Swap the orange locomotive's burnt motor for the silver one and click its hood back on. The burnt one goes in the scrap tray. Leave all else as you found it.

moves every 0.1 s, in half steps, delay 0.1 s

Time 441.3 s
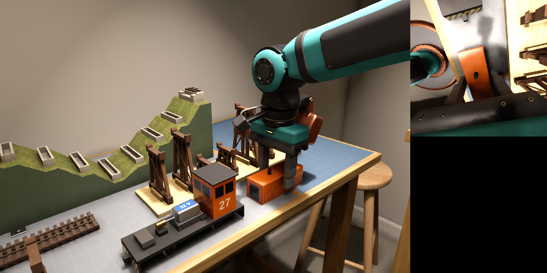C522 R532577387500600500440500580052

R500498500500500500492
R500498500500500500492
R501498498500500500492
hold
hold
R501498498500500500492
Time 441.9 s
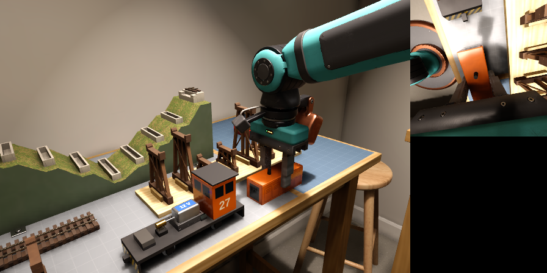C522 R532577387500600500440500580042

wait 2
R501476498
R501450498
R501412498
R501384498
R496368495
R488370486
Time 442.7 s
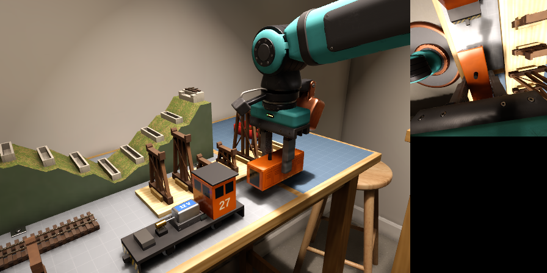C522 R532563387500600500440500580042

R467394463
R445424440
R425456417
R410480403
R403494396
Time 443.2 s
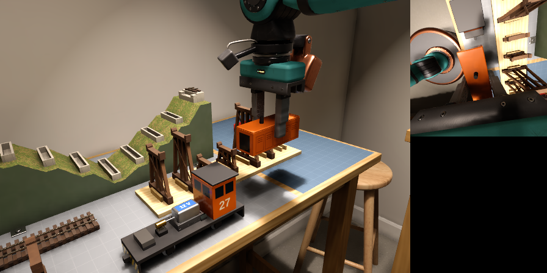C522 R523546377501600501440500580042

R400500393
R401500392
R401500392
R401500392
R403502396
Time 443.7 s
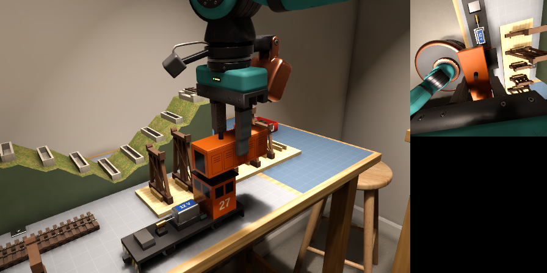C522 R503546357501600501440500580042

R413508409
R430518423
R452528447
R473534470
R490528487
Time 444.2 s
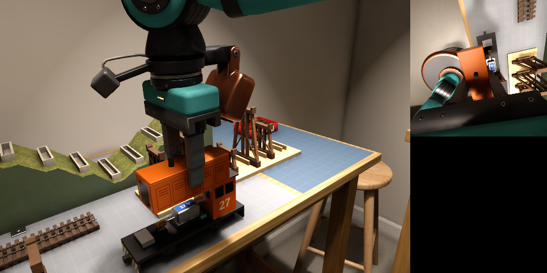C522 R488549341500600500440500580042

R498520496
hold
hold
R501500498
hold
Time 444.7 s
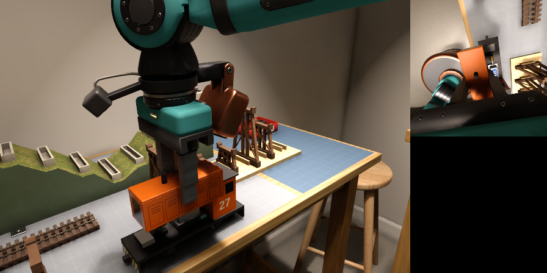C522 R487552340500600500440500580042

hold
R492502514
R480508530
R470514547
R466522552
R475534541
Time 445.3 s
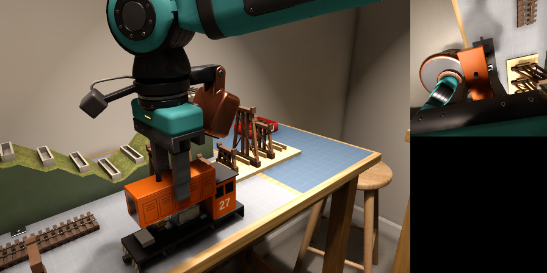C522 R483554346500600500440500580042

R485550526
R498560513
R505562506
R506556502
R504546501
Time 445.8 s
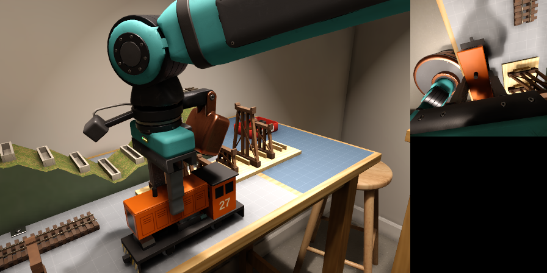C522 R481566350500600500440500580042

R503536500
R501528498
R501522498
R501524498
R501526498
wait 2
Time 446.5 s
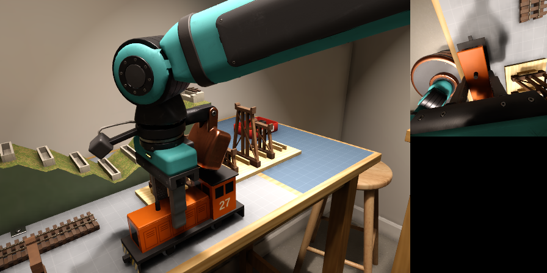C522 R481570350500600500440500580042

R503516500
R503506500
R503500500
R501496498
R501494498
hold
hold
R501496498
R501498498500500500528
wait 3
